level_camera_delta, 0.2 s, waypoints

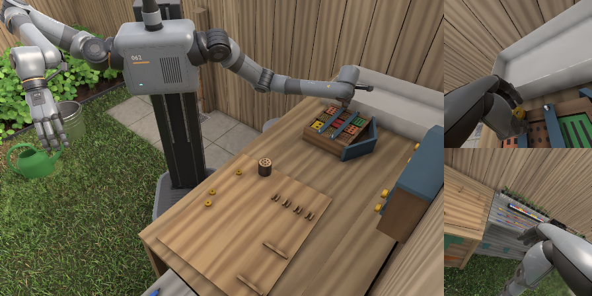R -517 593 726, 1 100 0, 37 0 -93, 96, tips 17 -13 122, 29 106 123, 6 107 125, -18 107 121. L 507 849 1158, 1 100 -2, -38 -1 -93, 33, tips 17 -22 123, 26 -71 124, 6 -71 125, -13 -40 67. Base. Camera 946, -4 68 73, 100 5 0

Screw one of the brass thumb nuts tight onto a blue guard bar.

R499500501t500500500 L499499501501500501500t500500500i500500500m500500500r500500500 B500500500
